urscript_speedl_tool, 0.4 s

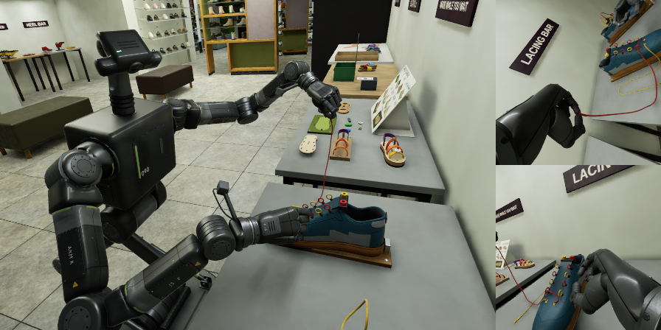R 92 459 575, 49 51 70, 86 -41 -31, 5, tips 18 32 107, 18 61 108, 6 44 74, -10 40 66, -21 39 59. L 267 350 944, 49 85 -20, -19 33 93, 0, tips 17 -38 106, 19 -52 107, 7 -45 63, -10 -43 56, -22 -42 51. Base. Camera 607, -3 47 88, 100 6 0

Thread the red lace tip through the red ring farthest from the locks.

speedl(in_tool([0.000, 0.000, -0.001, 0.00, 0.00, 0.00]), a=5) # right
rq_move(240) # right
set_thumb([0.000, 0.000, 0.000]) # right
set_index([0.000, 0.000, 0.000]) # right
set_middle([0.000, 0.000, 0.000]) # right
set_ring([0.000, 0.000, 0.000]) # right
set_little([0.000, 0.000, 0.000]) # right
speedl(in_tool([0.158, -0.035, 0.207, -0.20, -0.54, 0.50]), a=5) # left
rq_move(255) # left
set_thumb([0.000, 0.000, 0.000]) # left
set_index([0.000, 0.000, 0.000]) # left
set_middle([0.000, 0.000, 0.000]) # left
set_ring([0.000, 0.000, 0.000]) # left
set_little([0.000, 0.000, 0.000]) # left
set_base([0.000, 0.000, 0.000])
